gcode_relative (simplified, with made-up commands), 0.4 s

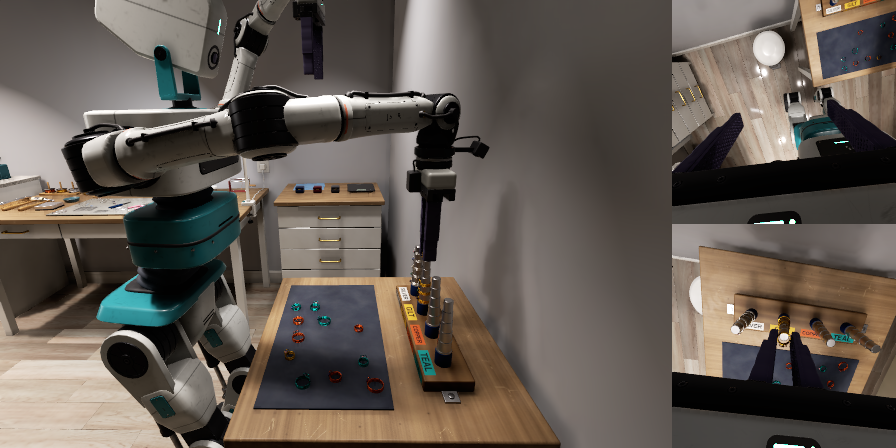R 609 -132 155, 1 0 -100, 10 -100 0, 19. L 340 180 514, 0 0 -100, 0 -100 0, 128. Base. Camera 511 -769 420, -12 94 -31, 99 12 -2

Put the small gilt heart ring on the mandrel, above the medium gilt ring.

T1 G91 G1 X0.1 Y-0.1 Z-27.2 A0.0 B0.0 C0.0 S0.4
